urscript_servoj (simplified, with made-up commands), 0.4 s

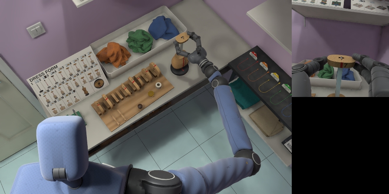R joints 31 42 -37 84 -12 16 136, 1004 -245 319, 75 66 3, 66 -75 4, 72, tips 0 -48 176, 15 44 178, -15 49 178. Torso joints 912. Base. Camera -58 -271 1668, 44 12 -89, 16 -99 -5
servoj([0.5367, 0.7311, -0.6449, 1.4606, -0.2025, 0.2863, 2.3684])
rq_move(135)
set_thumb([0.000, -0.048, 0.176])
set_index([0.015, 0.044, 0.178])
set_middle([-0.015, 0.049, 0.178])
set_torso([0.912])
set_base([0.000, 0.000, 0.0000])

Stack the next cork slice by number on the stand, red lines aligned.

servoj([0.5331, 0.7263, -0.6461, 1.4505, -0.2002, 0.2946, 2.3611])
rq_move(159)
set_thumb([0.000, -0.042, 0.176])
set_index([0.015, 0.043, 0.177])
set_middle([-0.015, 0.041, 0.177])
set_base([0.000, 0.000, -0.0003])
